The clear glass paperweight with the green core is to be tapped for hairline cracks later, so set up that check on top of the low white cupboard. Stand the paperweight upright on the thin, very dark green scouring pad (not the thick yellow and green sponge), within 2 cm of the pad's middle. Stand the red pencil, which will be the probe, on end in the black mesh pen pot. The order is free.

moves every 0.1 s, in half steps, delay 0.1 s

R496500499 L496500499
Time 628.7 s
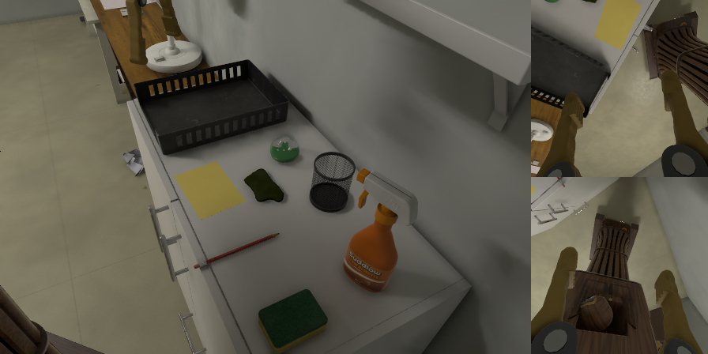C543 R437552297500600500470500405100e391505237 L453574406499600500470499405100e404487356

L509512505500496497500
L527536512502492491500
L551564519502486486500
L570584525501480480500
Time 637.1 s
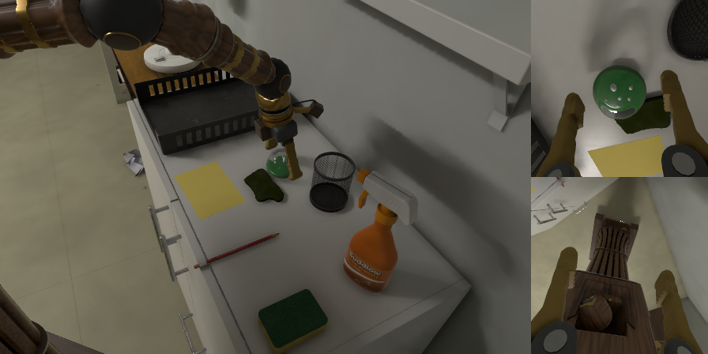C543 R437553297500600500470500405100e391505236 L511643413515598508546500411098e451542371

L499528504
L497514503
hold
L496498502500500500460
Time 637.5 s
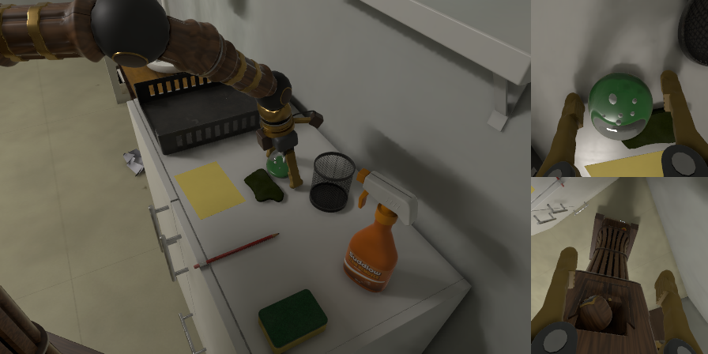C543 R437553297500600500470500405100e391505236 L511648413516598508546500411098e452548372

L496498502500500500460
L496498502500500500460
L494496501500500500470
hold
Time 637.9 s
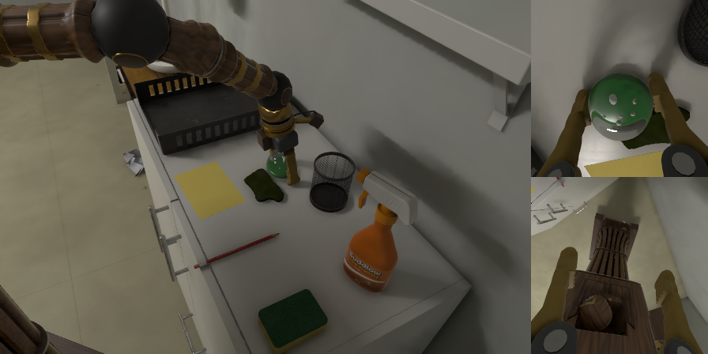C543 R437553297500600500470500405100e391505237 L512648413515598508546500411070e452548372

hold
hold
hold
L490478497
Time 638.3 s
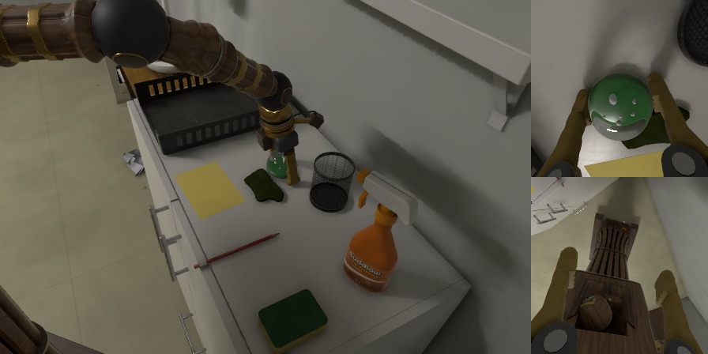C543 R437553297500600500470500405100e391505237 L512648413515599508546500411069e452548372

L483462489
L467458465
L451468443
L441482433
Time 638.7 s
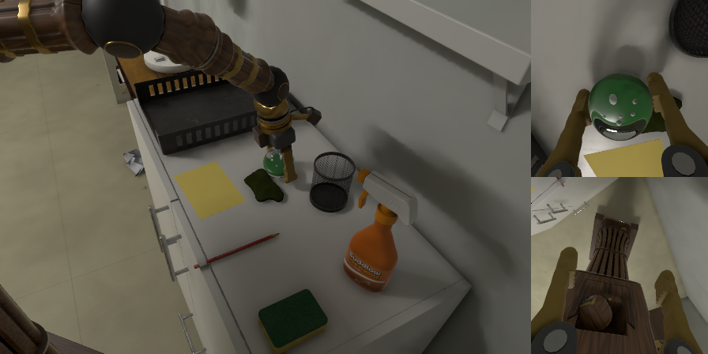C543 R437553297500600500470500405100e391505237 L509644410515599508546500411069e451544369

L445494438
L458506457
L475518477
L486516491
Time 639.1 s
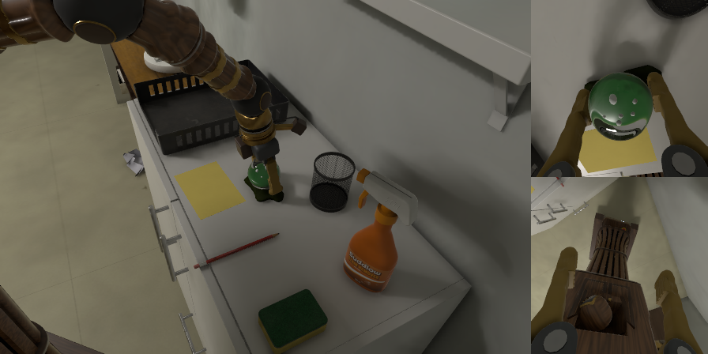C543 R437553297500600500470500405100e391505237 L501644401515598508546500411069e448536362

hold
hold
hold
hold
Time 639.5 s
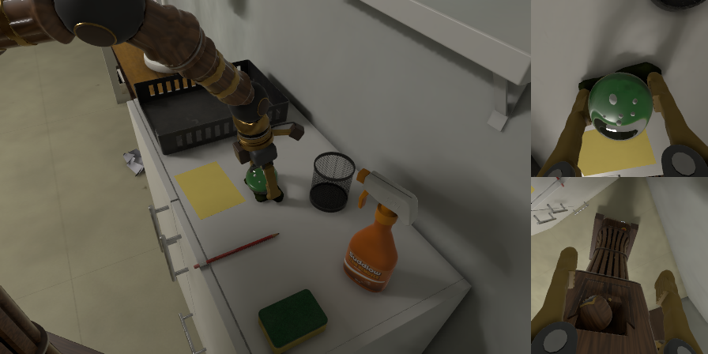C543 R437553297500600500470500405100e391505237 L500646400515598508546500411069e448537362

L496500502501500498518
hold
hold
hold
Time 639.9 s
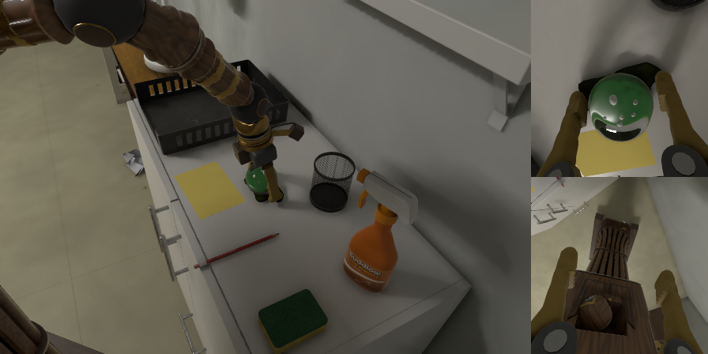C543 R437553297500600500470500405100e391505237 L501646400516598509546501411088e448537362

hold
hold
L496498502498500499500
hold
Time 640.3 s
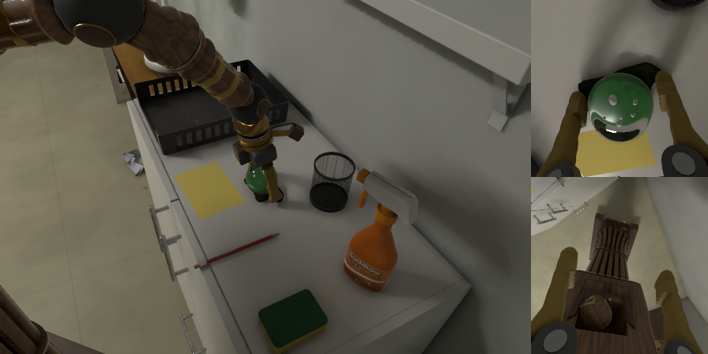C543 R437553297500600500470500405100e391505237 L500646400516598509546501411088e448537362

hold
hold
hold
hold
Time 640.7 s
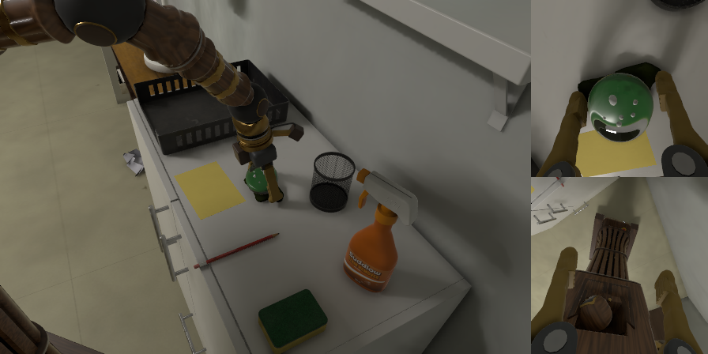C543 R437553297500600500470500405100e391505237 L501646400516598508546500411088e448537362

hold
hold
hold
hold
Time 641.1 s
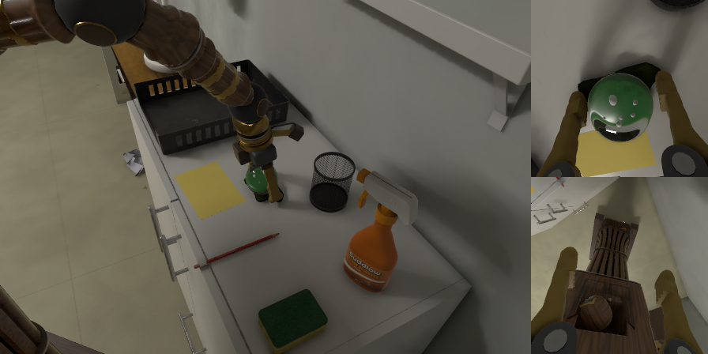C543 R437553297500600500470500405100e391505237 L501646400516598508546500411088e448537362

hold
hold
hold
hold
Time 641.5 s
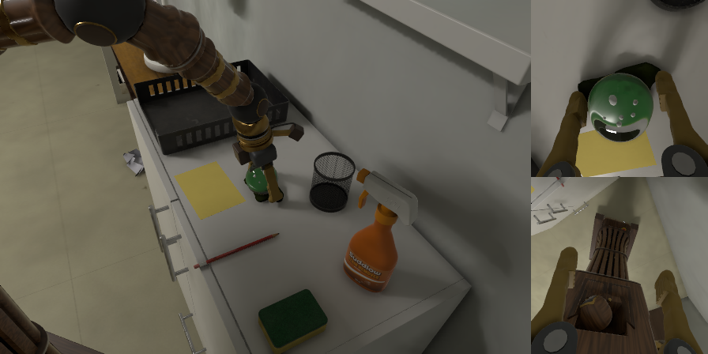C543 R437553297500600500470500405100e391505237 L501646400516598508546500411088e448537362

L488470498e499512476
L480442493500500500500
L466414485500498503500
L451404475
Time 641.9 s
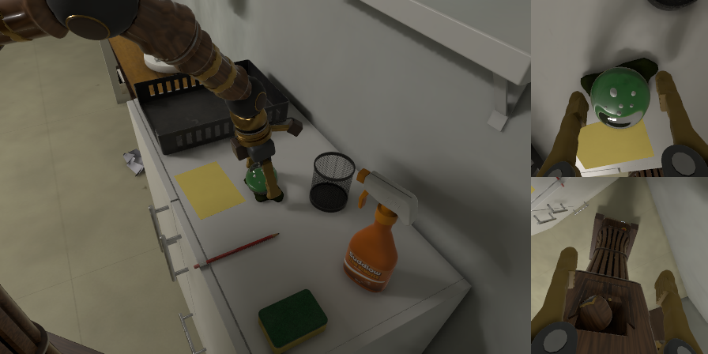C543 R437553297500600500470500405100e391505237 L499641399516598508546500411088e447534361

L434412458501498506500
L421430439501498508480e456464419
L417462418498498512500e458486410
L420492402498498512460e466502419
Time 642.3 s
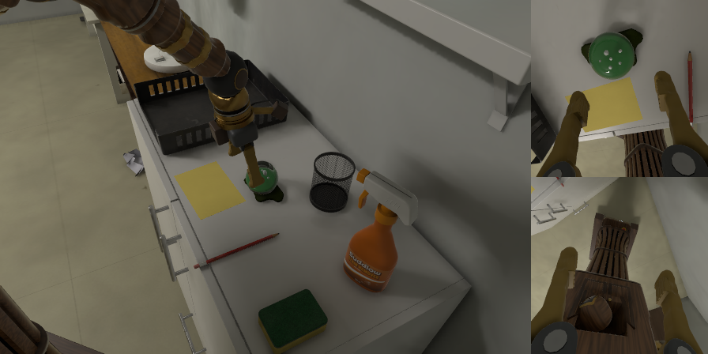C543 R437553297500600500470500405100e391505237 L489628392513599509547502412079e439521352

L431518393495498512471e475504445
L443534387494500511466e489506470
L453544385491500511500e502514486
L462548383490502509500e509522489
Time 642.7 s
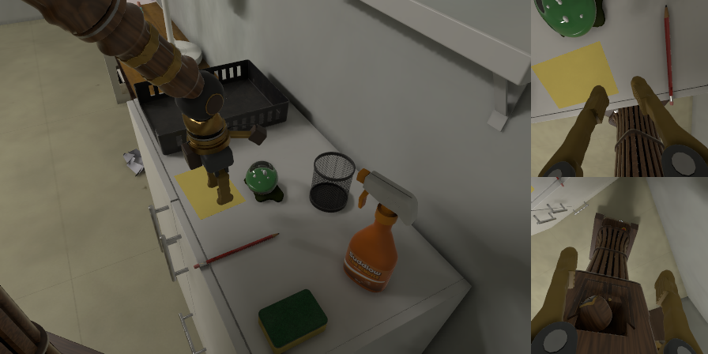C543 R437553297500600500470500405100e391505237 L479631374506600507547503412023e433517343

L468550388489502507500e513534485
L475548396489502507500e515540482
L479548415e519550480
L484544438493500505500e522554480
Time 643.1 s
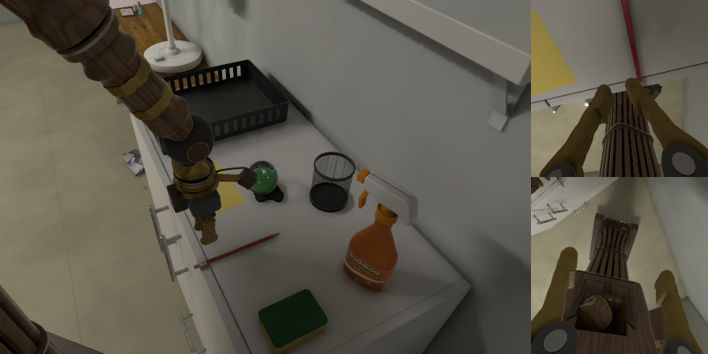C543 R437553297500600500470500405100e391505236 L474639356502600502546501411017e432517342

L489532463e520548483
Le516538487
hold
hold
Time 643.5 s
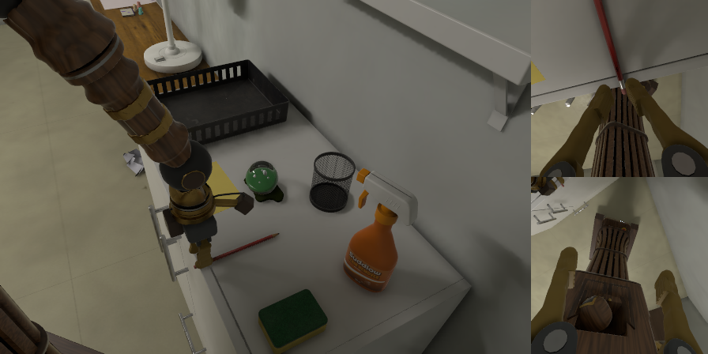C543 R437553297500600500470500405100e391505236 L473644350500600500546500411017e434521341

L497500503498500499500
hold
hold
hold
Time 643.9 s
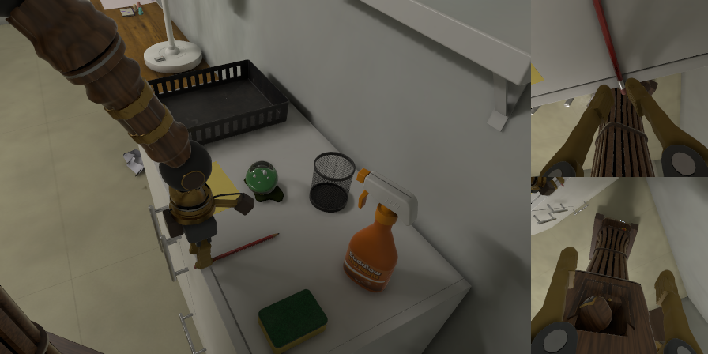C543 R437553297500600500470500405100e391505236 L473644350500600500546500411017e435521342

L496498502
L496500502
L497510503
L496522505500500500500
L496528505
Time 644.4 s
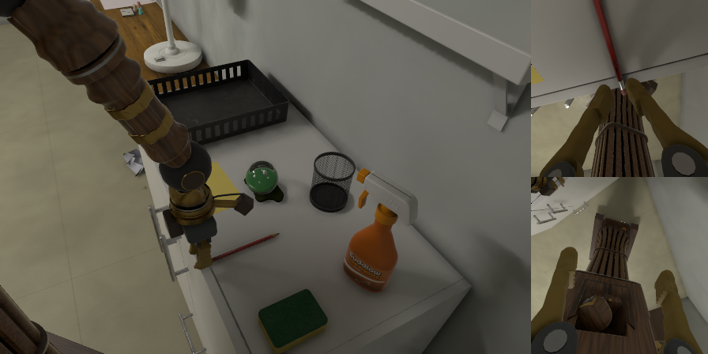C543 R437553297500600500470500405100e391505236 L473645350500600500546500411017e435521342

L495528503
L496520502
L496514502
hold
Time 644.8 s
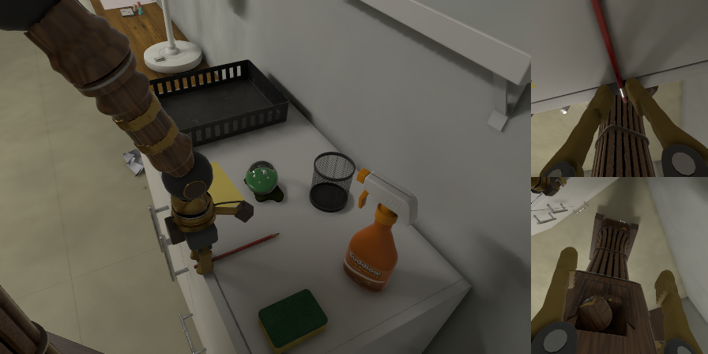C543 R437553297500600500470500405100e391505236 L472649350500600500546500411017e437525343

hold
hold
L497506503499500502491
L497506503499500502491
L499506502500500500491
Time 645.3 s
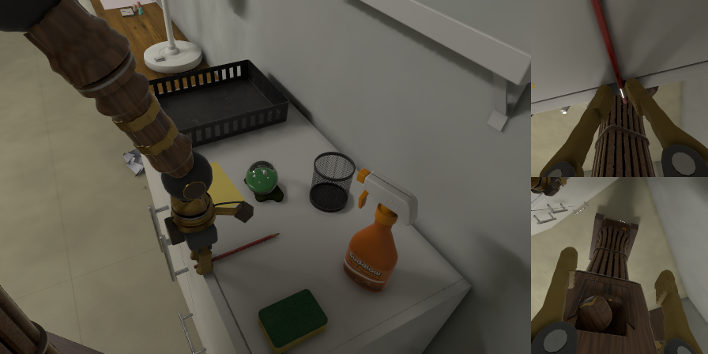C543 R437553297500600500470500405100e391505236 L472649350500600500546500411012e437525343

hold
L500502500498500499497
hold
hold
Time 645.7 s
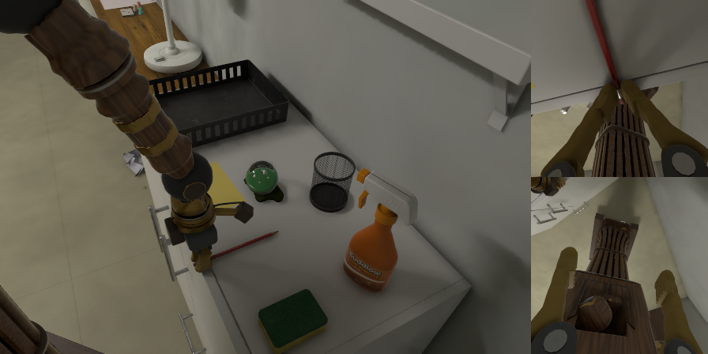C543 R437553297500600500470500405100e391505236 L472650350500600500546500411006e437525343

L499502502
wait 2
L502478501493494499500
L505452504486488498500e500486516
L509424508477480499500
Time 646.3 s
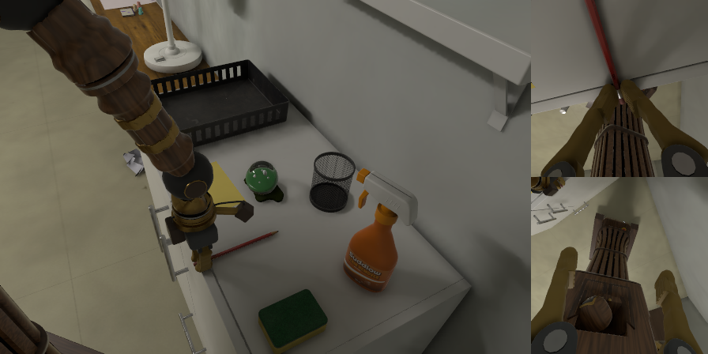C543 R437553297500600500470500405100e391505236 L473648350500600498547499412006e437525343

L513412513469474500500
L520410517464470499500
L523412519462468499500
L527416520462466499500
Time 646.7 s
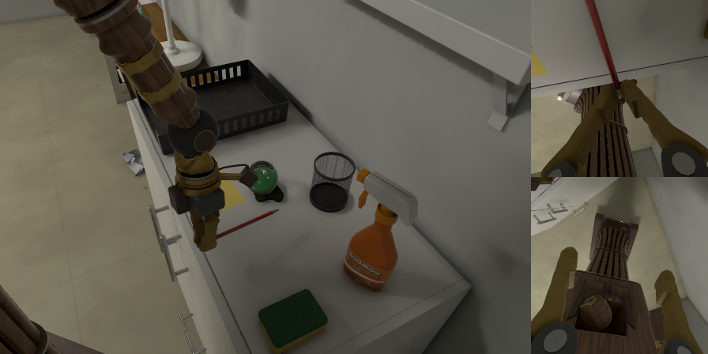C543 R437553297500600500470500405100e391505236 L476635352502598482559484421006e436514355

L527418520459466500500
L532422521459466500500
L535424524459466500500
L536426525462466499500
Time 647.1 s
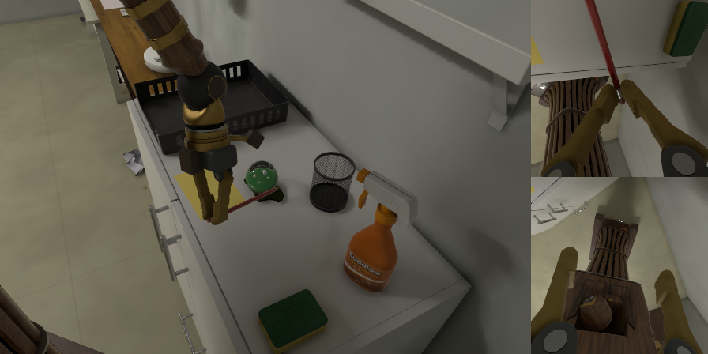C543 R437553297500600500470500405100e391505236 L481622355507592461573468439006e433506371

L538428524462466499500e504506558
L539430525462466499500e505512554
L541432526460466501500
L542436527460466501500
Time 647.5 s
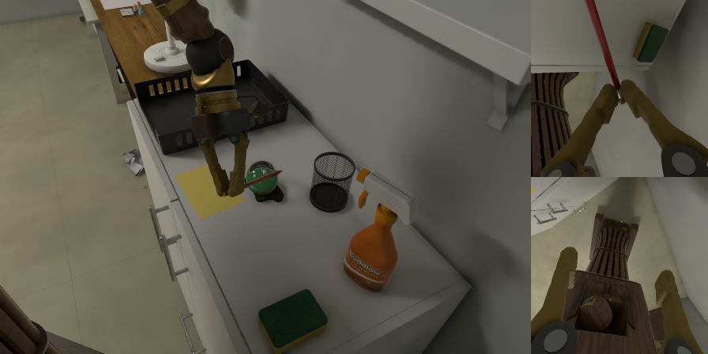C543 R437553297500600500470500405100e391505236 L488610358516582444582458462006e430503385

L544436529460466501500
L545440530460466501500
L547440531460466501500
L550444534460466501500
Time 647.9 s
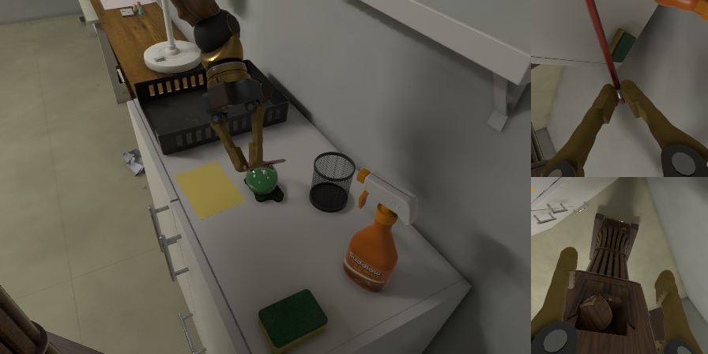C543 R437553297500600500470500405100e391505236 L495600363528568432588453489006e428503396

L553444534460466501500
L554446535462466502500
L556450536462466502500
L559452536461468504500e528544523
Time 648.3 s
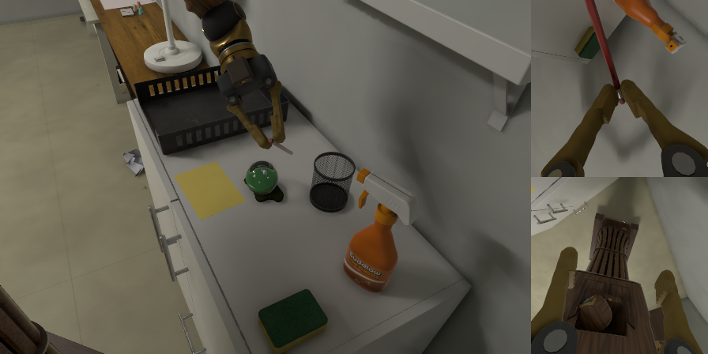C543 R437553297500600500470500405100e391505236 L504592368540552425588455516006e426506406

L560456537461466504500e530548520
L563460540461466504500e533552517
L565462541461466504500e533556517
L568466543461466504500e538560514
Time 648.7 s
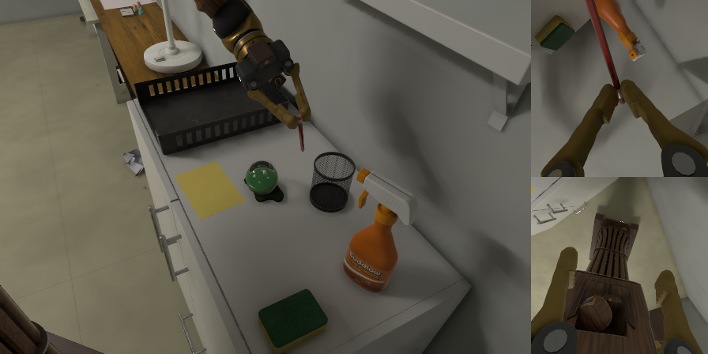C543 R437553297500600500470500405100e391505236 L515585374553537424584464541006e427511412

L569470545459468505500
L572478547461468506500
L574482546461468506500
L574490546461468506500
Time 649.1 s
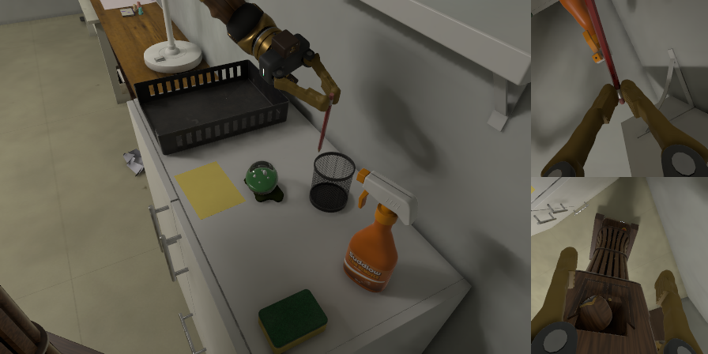C543 R437553297500600500470500405100e391505236 L527581381566522428575478562006e429518417

L568496543464468506500
L556504536466472506500
L538508526473478504500
L520506517483486502500
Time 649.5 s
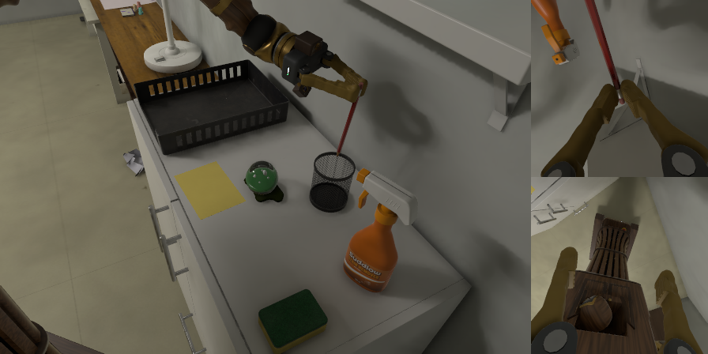C543 R437553297500600500470500405100e391505236 L539580387576511436565495576006e433526419

L506502508492492501500
hold
hold
hold
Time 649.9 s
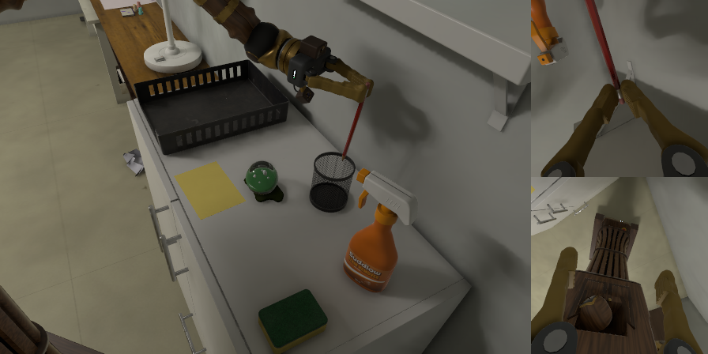C543 R437553297500600500470500405100e391505236 L541581389579508439561500579006e434530419

hold
L494524501
L496554499
L497586500502498501500e551576464
L500602500
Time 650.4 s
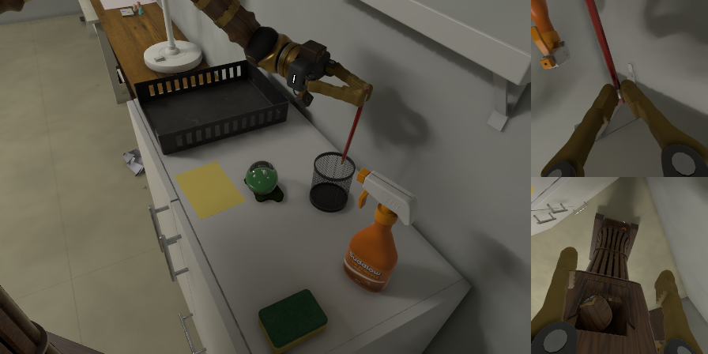C543 R437553297500600500470500405100e391505236 L541585388579508439561500579006e435532419

L497602500
L497594497
L496574499
L494556501
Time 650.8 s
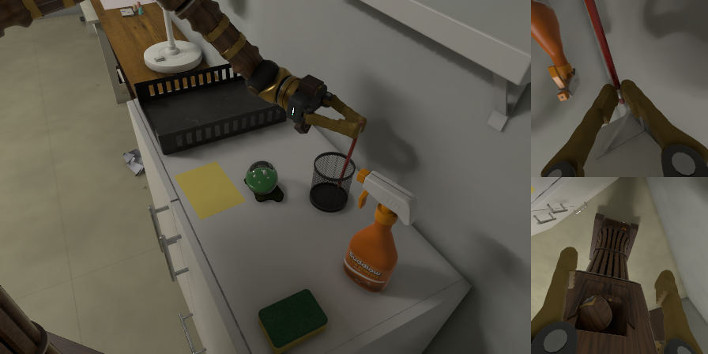C543 R437553297500600500470500405100e391505236 L542601388579509440561500580006e440543417

L494532501
hold
L494502501503500500500
hold
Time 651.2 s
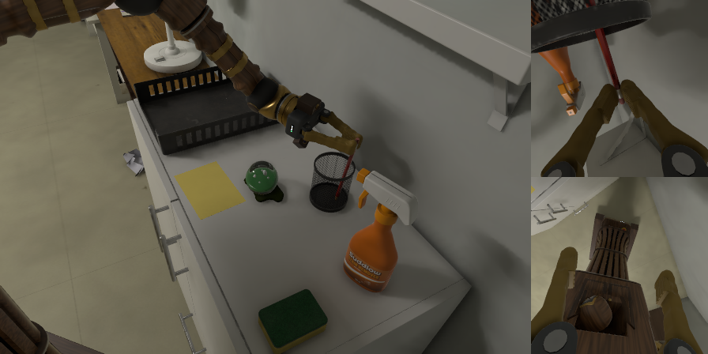C543 R437553297500600500470500405100e391505236 L542609388579509440561500580006e442549416

hold
L494496501500500500518
hold
hold
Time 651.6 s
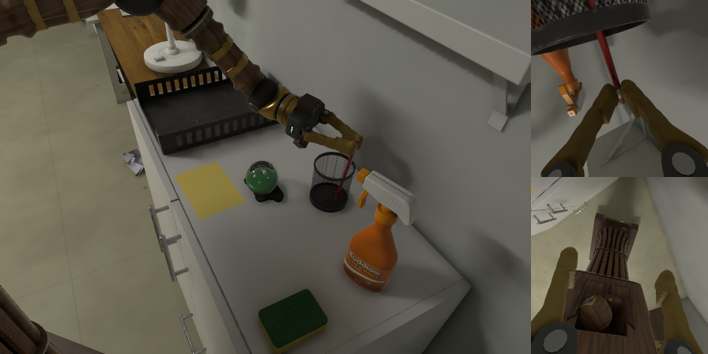C543 R437553297500600500470500405100e391505236 L542609388579509440561500579009e442549415

L495496503
L491496505
L476492516
L456486531
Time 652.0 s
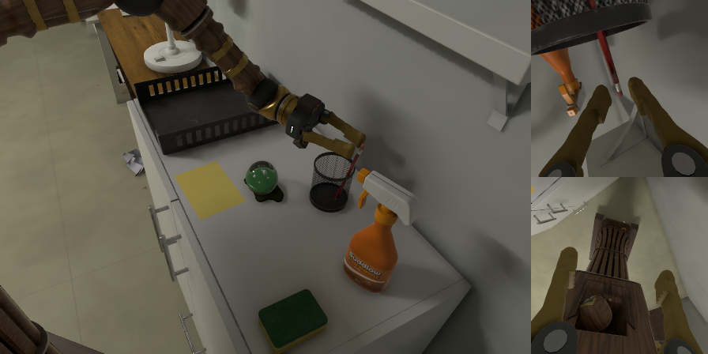C543 R437553297500600500470500405100e391505236 L542609388579509440561500579024e442549416

L436480548e482484524
L420478561e472476534
L412478565e465474539
L409480565e463480542
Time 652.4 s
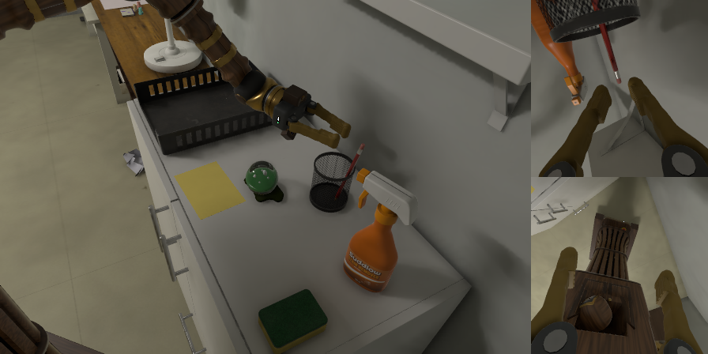C543 R437553297500600500470500405100e391505237 L534607394579509440560500580024e437544422

L417482559e467484533
L429486550e476490522
L453488534
L473492519
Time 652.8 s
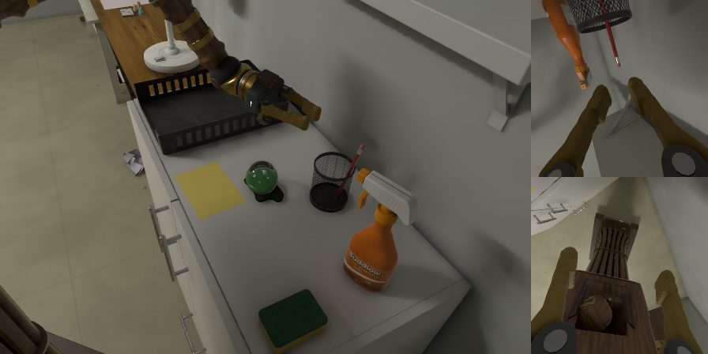C543 R437553297500600500470500405100e391505237 L521605404580509440560500580024e428539431

hold
hold
hold
hold
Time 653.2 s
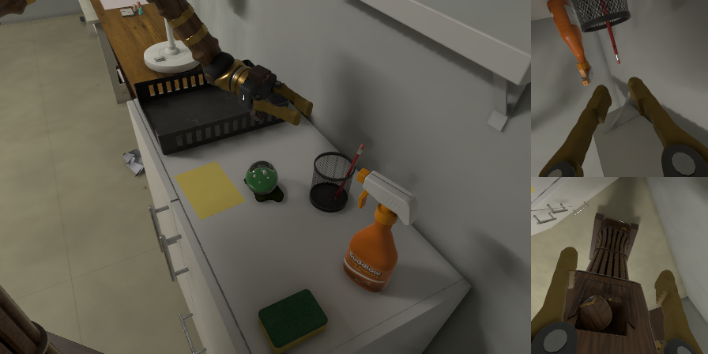C543 R437553297500600500470500405100e391505237 L519604406579509440561500580024e427538433

L494496501
hold
hold
hold
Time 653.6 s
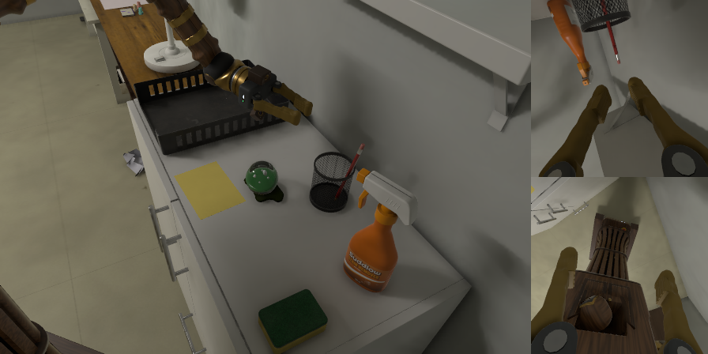C543 R437553297500600500470500405100e391505236 L518604406579509440561500580024e427538433

hold
hold
hold
hold
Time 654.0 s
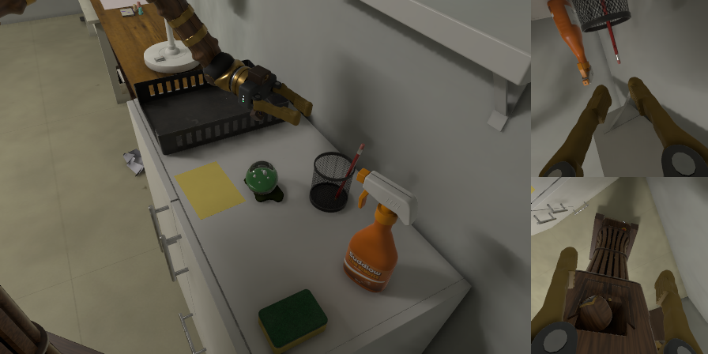C543 R437553297500600500470500405100e391505236 L518605406579509440561500580024e427538433

hold
hold
hold
hold
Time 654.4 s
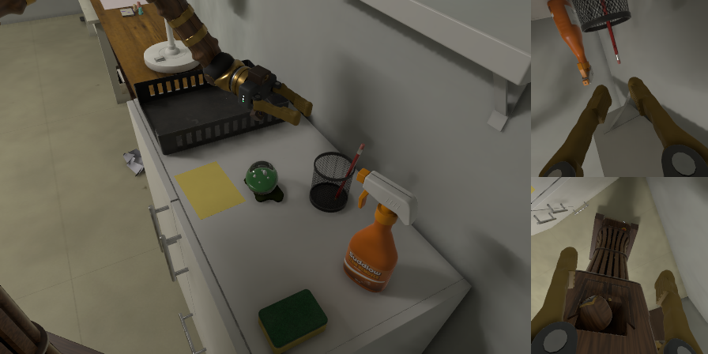C543 R437553297500600500470500405100e391505236 L518605406579509440561500580024e427538433

hold
hold
hold
hold
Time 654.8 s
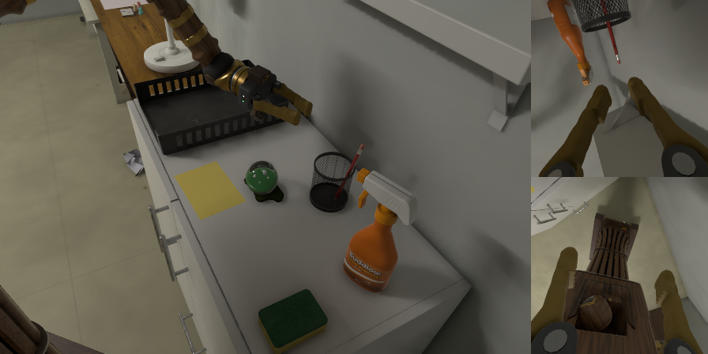C543 R437553297500600500470500405100e391505236 L518605406579509440561500580024e427538433

done
